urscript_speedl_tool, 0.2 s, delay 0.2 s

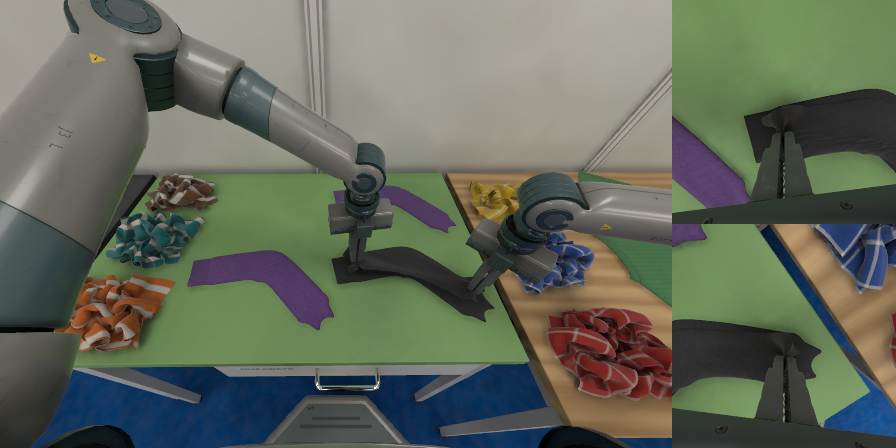R 319 516 272, 0 100 0, 71 0 -70, 3. L 49 515 356, 0 100 0, 99 0 14, 3. Base. Head 0 48. Camera 1371, 0 75 67, 100 0 0

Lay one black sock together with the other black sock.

speedl(in_tool([-0.009, 0.004, 0.041, 0.00, 0.00, 0.00]), a=5) # right
rq_move(255) # right
speedl(in_tool([-0.010, -0.006, 0.039, 0.00, 0.00, 0.00]), a=5) # left
rq_move(254) # left
set_base([0.000, 0.000, 0.00])
set_head([0.00, 0.00])
